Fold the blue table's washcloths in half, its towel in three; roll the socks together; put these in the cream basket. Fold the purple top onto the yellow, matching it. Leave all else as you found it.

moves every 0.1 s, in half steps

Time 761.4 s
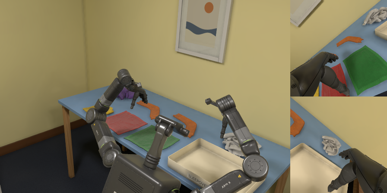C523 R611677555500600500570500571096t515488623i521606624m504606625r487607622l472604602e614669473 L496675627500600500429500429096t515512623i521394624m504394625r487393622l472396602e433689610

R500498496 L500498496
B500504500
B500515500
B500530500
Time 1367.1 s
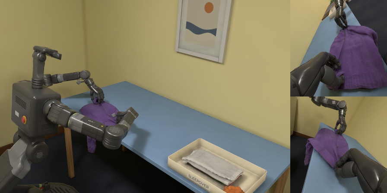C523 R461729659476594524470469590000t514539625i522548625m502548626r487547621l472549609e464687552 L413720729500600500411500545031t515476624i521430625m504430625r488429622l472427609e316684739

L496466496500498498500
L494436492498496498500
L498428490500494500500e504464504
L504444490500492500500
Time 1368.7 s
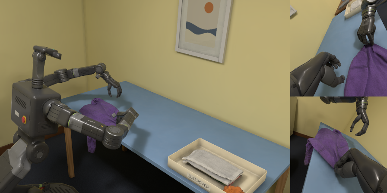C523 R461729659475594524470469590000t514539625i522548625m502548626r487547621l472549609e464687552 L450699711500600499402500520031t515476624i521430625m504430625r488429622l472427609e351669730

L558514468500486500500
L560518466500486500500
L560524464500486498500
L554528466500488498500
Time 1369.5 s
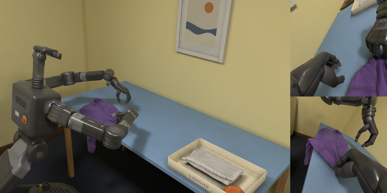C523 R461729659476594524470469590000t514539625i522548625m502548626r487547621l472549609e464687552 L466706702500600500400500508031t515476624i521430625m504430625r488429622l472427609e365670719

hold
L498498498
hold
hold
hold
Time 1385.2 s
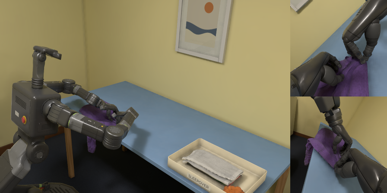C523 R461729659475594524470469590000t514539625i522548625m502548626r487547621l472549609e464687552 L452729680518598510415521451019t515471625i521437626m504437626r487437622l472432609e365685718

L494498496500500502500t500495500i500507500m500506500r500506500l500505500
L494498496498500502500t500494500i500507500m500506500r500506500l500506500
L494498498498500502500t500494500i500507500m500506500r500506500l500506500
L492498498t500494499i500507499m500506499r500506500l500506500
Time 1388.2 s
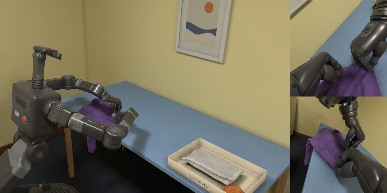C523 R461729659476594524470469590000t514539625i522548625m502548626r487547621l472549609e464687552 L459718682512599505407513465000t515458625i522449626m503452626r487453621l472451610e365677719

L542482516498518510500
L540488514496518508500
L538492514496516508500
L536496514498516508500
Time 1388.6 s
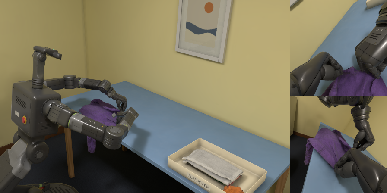C523 R461729659476594524470469590000t514539625i522548625m502548626r487547621l472549609e464687552 L467715685506600501403506476000t515457625i522449626m503452626r487453621l472451610e369675715

L534502510498518512500e530480468
L534506510498518514500e534474460
L534512510498518516500e538484450
L532522508498518516500
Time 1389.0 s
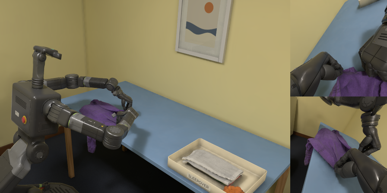C523 R461728659476594524470469590000t514539625i522548625m502548626r487547621l472549609e464687552 L474717687496600500401496488000t515457625i522449626m503452626r487453621l472451610e376672707

L530532506500518516500
L528534504500518514500
L516522502500512508500
hold
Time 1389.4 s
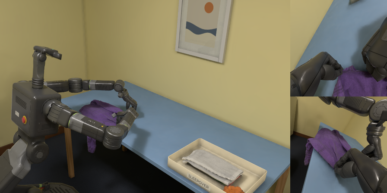C523 R461729659475594524470469590000t514539625i522548625m502548626r487547621l472549609e464687552 L480723688486599500401486500000t515457625i522449626m503451626r487453621l472451610e384674694

hold
hold
hold
hold
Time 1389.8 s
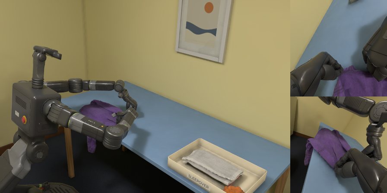C523 R461729659476594524470469590000t514539625i522548625m502548626r487547621l472549609e464687552 L480724688486599500401486500000t515457625i522449626m503451626r487453621l472451610e384674694

L496498498
hold
hold
hold
L496504498
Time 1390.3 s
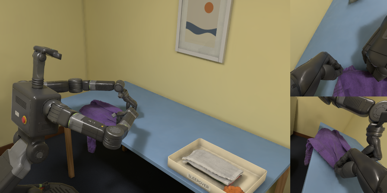C523 R461729659476594524470469590000t514539625i522548625m502548626r487547621l472549609e464687552 L480724688486599500401486500000t515457625i522449626m503451626r487453621l472451610e384674694

L498512498
L498518498
L498516498
hold
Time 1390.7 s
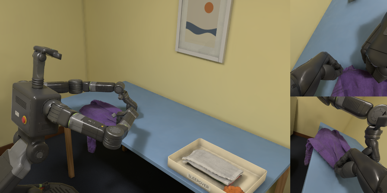C523 R461729659475594524470469590000t514539625i522548625m502548626r487547621l472549609e464687552 L480727688486599500401486500000t515457625i522449626m503451626r487453621l472451610e384676693

L496502500
hold
hold
L498498500t504471486i497518492m502509495r500499501l500499500
L500496500t502485493i498505498m501500497r500493501l498493501
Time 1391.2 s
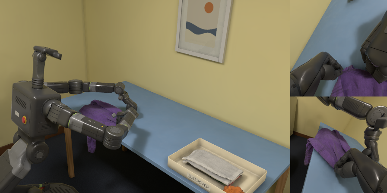C523 R461729659476594524470469590000t514539625i522548625m502548626r487547621l472549609e464687552 L480728688486599500401486500000t515457625i522449626m503451626r487452621l472451610e384676693

L502496498t501506499i499492500m501490499r500483502l497485501
L502496498t500517500i499486500m501484499r500483500l500482500
L502496498t500520501i500485499m501484500r501488500
L500496500i500489499r501494499
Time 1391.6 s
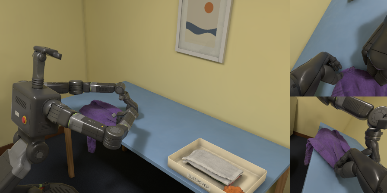C523 R461729659476594524470469590000t514539625i522548625m502548626r487547621l472549609e464687552 L481728688486599500401486500018t515470624i521437626m504436625r487435622l472433610e385675691

L500496500t500505500i500496499m500496500l501497499
L500496500
Lt500498500
Lt500499500
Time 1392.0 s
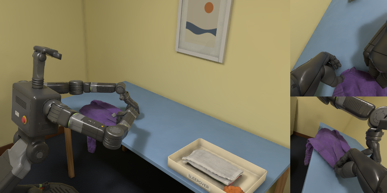C523 R461729659476594524470469590000t514539625i522548625m502548626r487547621l472549609e464687552 L482727688486599500401486500027t515475624i521433625m504432625r488433622l473430609e386675689

hold
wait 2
L494482502500504498500
L490466504500506496500
L488454508500508494500
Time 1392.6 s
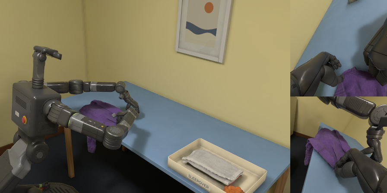C523 R461729659475594524470469590000t514539625i522548625m502548626r487547621l472549609e464687552 L482725688487599500401487502026t515474624i521433625m504432625r488433622l473430609e385674691

L488454508498508492500
L488454506498508492500e486478530
L490460504500508494500e486472524
L492472504500506496500e494478514
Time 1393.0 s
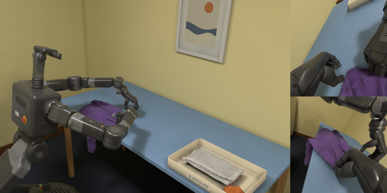C523 R461729659476594524470469590000t514539625i522548625m502548626r487547621l472549609e464687552 L480716690492600501401492507026t515474624i521433625m504432625r488433622l473430609e382670698

Le498494502
hold
hold
L496498498
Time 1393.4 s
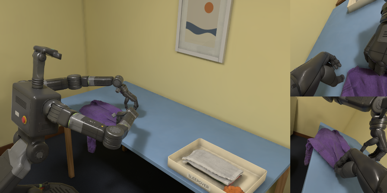C523 R461729659476594524470469590000t514539625i522548625m502548626r487547621l472549609e464687552 L480715690493600500401493509026t515474624i521433625m504432625r488433622l473430609e381669699

L486486502500502498500t500505500i500495501m500495500r500494500l500495500
L458458510500512496500t500511500i500489501m500490500r500490500l500490500
L432434520500520494500t500515500i500485500m500486500r500489500l500488500e442474582
L418426520498526494500t500517500i500483500m500484500r500487500l500484499e436470582
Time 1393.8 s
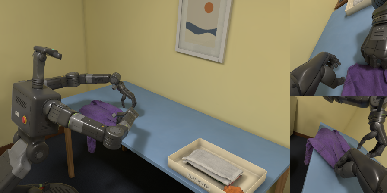C523 R461729659475594524470469590000t514539625i522548625m502548626r487547621l472549609e464687552 L474708691495600501401495515045t515483624i521422626m504423625r488424622l473421609e375667709

L414434516498526496500t500514500i500487500m500486500r500486500l500487499e434476572
L414446512498526496500i500492500r500489500
L412458512498526496500
L410474510498524496500m500499500
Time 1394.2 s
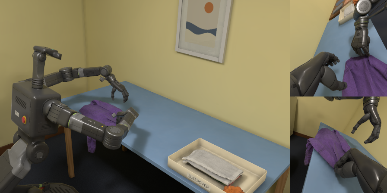C523 R461729659475594524470469590000t514539625i522548625m502548626r487547621l472549609e464687552 L457698694499600501405499533072t515497625i521410626m504409625r488410622l473408608e361664723

L404488510500522496500
L396496510502518498500
L392498510502516498500e414506546
L388498508502516498500
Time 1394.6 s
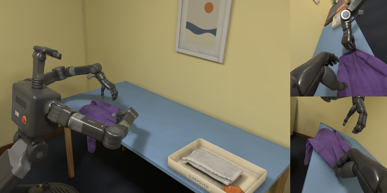C523 R461729659475594524470469590000t514539625i522548625m502548626r487547621l472549609e464687552 L438696696502600502411501545073t515497624i521409626m504409625r488409622l473408608e345666733

L388498504504516498500
L392500498504516500500
L398500490502516500500
L408500480502516500500
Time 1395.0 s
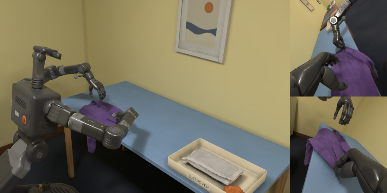C523 R461729659475594524470469590000t514539625i522548625m502548626r487547621l472549609e464687552 L417696696504600504416501554073t515497624i521409626m504409625r488409622l473408608e327668739

L416504468502516498500
L424512456504514498500e452502506
L430528448504510498500e458504504
L432548444504508498500
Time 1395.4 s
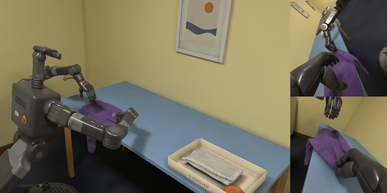C523 R461729659475594524470469590000t514539625i522548625m502548626r487547621l472549609e464687552 L402699688507600506421501562073t515497624i521409626m504409625r488409622l473408608e316669741

L432568446502510500500
L440580452502510498500
L454584464504508498500
L470582476506506496500
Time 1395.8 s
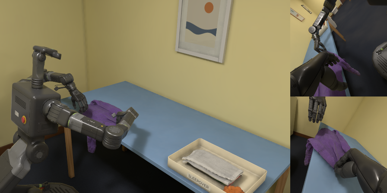C523 R461729659476594524470469590000t514539625i522548625m502548626r487547621l472549609e464687552 L390714679508599508425501566073t515497624i521409626m504409625r488409622l473408608e310676741

L486582486508506492500
L496586488512504490500
L500594488514504488500e498554492
L502596486514502486500e500558488
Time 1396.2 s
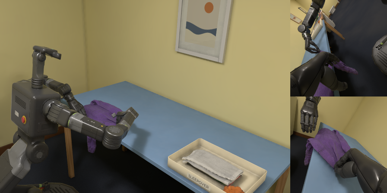C523 R461729659476594524470469590000t514539625i522548625m502548626r487547621l472549609e464687552 L389732677515598515427500569073t515497624i521409626m504409625r488409622l473408608e308686739

L502598486514502486500e498566482
L504598486512502486500
L506598486514502486500
L506598486516502484500
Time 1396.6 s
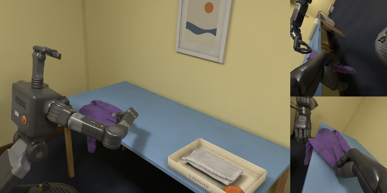C523 R461729659476594524470469590000t514539625i522548625m502548626r487547621l472549609e464687552 L391752674523594524428500570073t515497624i521409626m504409625r488409622l473408608e307700735

L508596486518502482500
L508594486522502480500
L510596486524500476500
L510596486524500474500
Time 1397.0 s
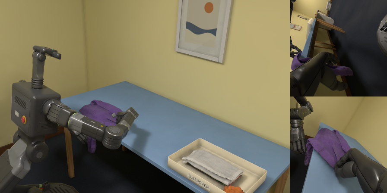C523 R461729659476594524470469590000t514539625i522548625m502548626r487547621l472549609e464687552 L393771672535586536429500570073t515497624i521409626m504409625r488409622l473408608e305717726

L512594488524500474500e478572440
L514594488526500474500e482568436
L512580490522500478500
L506546494
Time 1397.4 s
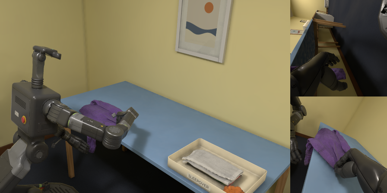C523 R461729659476594524470469590000t514539625i522548625m502548626r487547621l472549609e464687552 L396790669548573549429500570073t515497624i521409626m504409625r488409622l473408608e301730713

L502514500
L500498502502500498500
hold
hold
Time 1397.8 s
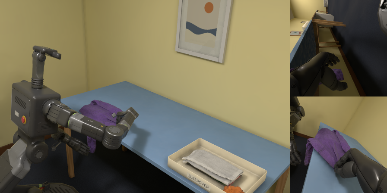C523 R461729659476594524470469590000t514539625i522548625m502548626r487547621l472549609e464687552 L397791669550570551429500570073t515497624i521409626m504409625r488409622l473408608e300732712

hold
hold
hold
L500498502
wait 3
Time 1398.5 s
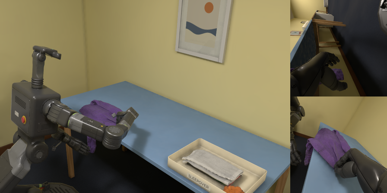C523 R461729659475594524470469590000t514539625i522548625m502548626r487547621l472549609e464687552 L397791670550570551429500570073t515497624i521409626m504409625r488409622l473408608e300732712

L512502508502500498500
L524504518
L532504524504500496500
L532504524504500496500
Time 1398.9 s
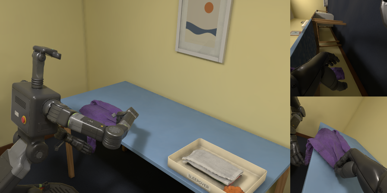C523 R461729659476594524470469590000t514539625i522548625m502548626r487547621l472549609e464687552 L402792673551569552429500570073t515497624i521409626m504409625r488409622l473408608e303732712

L532506522504500496500
L532504524504500496500
L530504524506500494500
L528504522
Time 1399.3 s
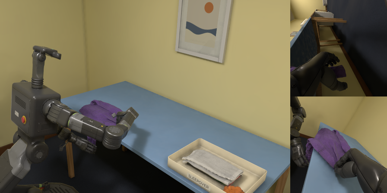C523 R461729659476594524470469590000t514539625i522548625m502548626r487547621l472549609e464687552 L408794678553565554429500570073t515497624i521409626m504409625r488409622l473408608e306733711

L518502514
hold
hold
hold
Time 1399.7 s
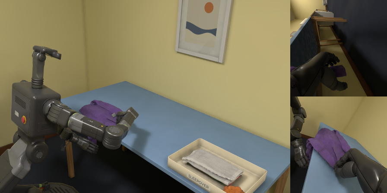C523 R461729659476594524470469590000t514539625i522548625m502548626r487547621l472549609e464687552 L410794679553565554429500570073t515497624i521409626m504409625r488409622l473408608e308733711

hold
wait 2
Lt500498500i500501500m500502500r500501500l500502501
Lt500495500i500504500m500505500r500504500l500505501
hold
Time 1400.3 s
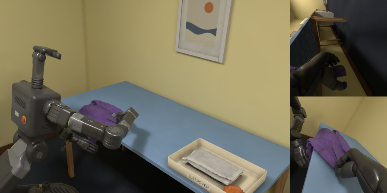C523 R461729659476594524470469590000t514539625i522548625m502548626r487547621l472549609e464687552 L410794679553565554429500570067t515494624i521412626m504412625r488412622l473412609e308733711

Lt500495500i500504500m500505500r500504500l500505500
Lt500496500i500504500m500505500r500504500l500505500
Lt500496500i500504500m500505500r500504500l500505500
Lt500496500i500504500m500505500r500505500l500505500
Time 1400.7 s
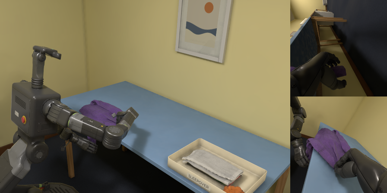C523 R461729659476594524470469590000t514539625i522548625m502548626r487547621l472549609e464687552 L410794679553565554429500570057t515490624i521416626m504418626r488417622l473418609e308733711

Lt500496500i500504500m500505500r500505500l499505500
Lt500496500i500505500m500505500r500505500l499505500
Lt500496500i500505500m500505500r500505500l500505500
Lt500496500i500505500m500505500r500505500l500505500
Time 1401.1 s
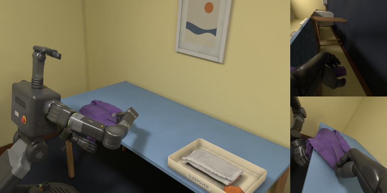C523 R461729659476594524470469590000t514539625i522548625m502548626r487547621l472549609e464687552 L410794679553565554429500570047t515485624i521422626m504424626r488423622l472424609e308733711

Lt500496500i500506500m500505500r500505500l500505500
Lt500496500i500506500m500505500r499505500l500505500
Lt500496500i500506500m500505500r499506500l500505500
Lt500495500i500506500m500505500r500506500l500505500
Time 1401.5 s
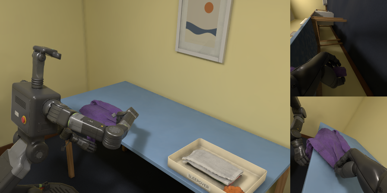C523 R461729659476594524470469590000t514539625i522548625m502548626r487547621l472549609e464687552 L410794679553565554429500570035t515480624i521429626m504431626r487430622l472430609e308733711

Lt500495500i500506500m500505500r500506500l500505500
Lt500495500i500506500m500506500r500506500l500505500
Lt500495500i500506500m500506500r500506500l500505500
Lt500495500i500506500m500506500r500506500l500505500
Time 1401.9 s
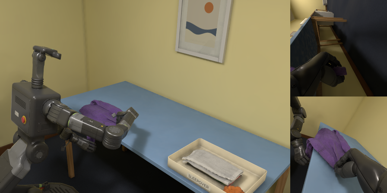C523 R461729659476594524470469590000t514539625i522548625m502548626r487547621l472549609e464687552 L410794679553565554429500570022t515474625i521437626m504438626r487437622l472437609e308733711

Lt500495500i500506500m500506500r500506500l500505500
Lt500495500i500506500m500506500r500506500l500505500
Lt500495500i500506500m500506500r500506500l500505500
Lt500494500i500507500m500506500r500506500l500505500
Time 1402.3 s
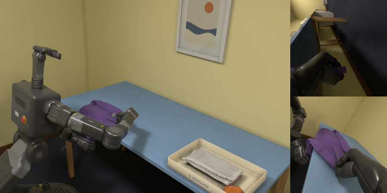C523 R461729659476594524470469590000t514539625i522548625m502548626r487547621l472549609e464687552 L410794679553565554429500570009t515468625i521444626m504445626r487444622l472443609e308733711

Lt500494500i500507500m500506500r500506499l500505500
Lt500494500i500507499m500506500r500506499l500505500
Lt500494500i500507498m500506499r500506500l500505500
Lt500494499l500504500
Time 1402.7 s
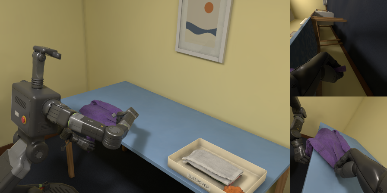C523 R461729659476594524470469590000t514539625i522548625m502548626r487547621l472549609e464687552 L410794679553565554429500570000t515464625i521450626m504451626r487452622l472449609e308733711

Lt500492499l500503500
Lt501486495i499507497m500504498
Lt502475490i498513494m501507496
Lt504465483i497520491m501510495
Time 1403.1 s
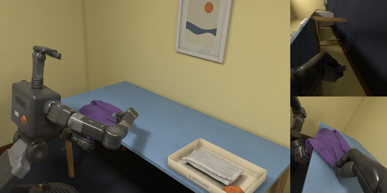C523 R461729659476594524470469590000t514539625i522548625m502548626r487547621l472549609e464687552 L410794679553565554429500570000t515462625i521449626m504452625r487453622l472451609e308733711

hold
hold
hold
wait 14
L480478482494502506500
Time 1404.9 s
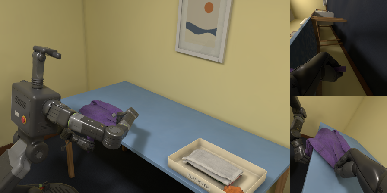C523 R461729659476594524470469590000t514539625i522548625m502548626r487547621l472549609e464687552 L410794679553565554429500570000t515461625i522450626m504454625r487453622l472451609e308733711

L462458466486502512500e498474530
L456442462482500516500e502464538
L464438470482500518500
L474432478482500518500
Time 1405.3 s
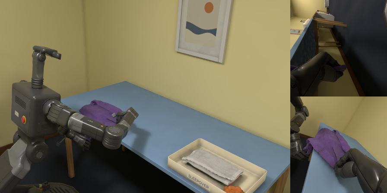C523 R461728659476594524470469590000t514539625i522548625m502548626r487547621l472549609e464687552 L403785672547575547429500571000t515461625i522450626m504454625r487453622l472451609e308727718

L480428486482500520500
L484422492482500520500
L486416494480500518500t504467484
L490414496480500518500
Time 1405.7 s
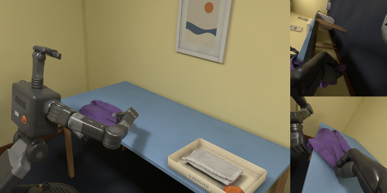C523 R461729659475594524470469590000t514539625i522548625m502548626r487547621l472549609e464687552 L399770670536586536429500571000t515461625i522450626m504454625r487453622l472451609e311717726

L492414496482500518500
L494414500482500518500e534434536
L496414500482500518500e530432534
L500416502484498516500e528434528
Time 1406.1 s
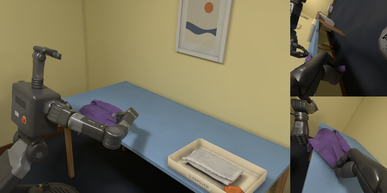C523 R461729659475594524470469590000t514539625i522548625m502548626r487547621l472549609e464687552 L398754669525593525429500571000t515461625i522450626m503453626r487453622l472451609e317705733

L500416502486498514500
L498416500488498512500
L498418500488498512500
L500420500486498512500
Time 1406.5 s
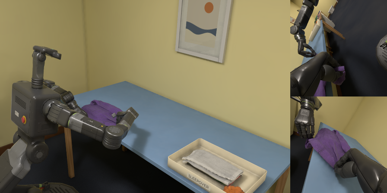C523 R461729659476594524470469590000t514539625i522548625m502548626r487547621l472549609e464687552 L398737669517597517428500570000t515461625i522450626m503453626r487453622l472451609e321693737

L502418502486498512500
L500420502488496512500
L500420502490496510500
L504420506492496508500
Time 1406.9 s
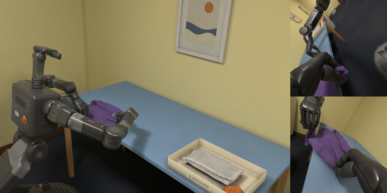C523 R461729659475594524470469590000t514539625i522548625m502548626r487547621l472549609e464687552 L398722669509599509427500568000t515461625i522450626m503453626r487453622l472451609e323684738

L508418510492496506500
L514418516494496506500
L520418522494496506500e514450502
L526422526494496504500
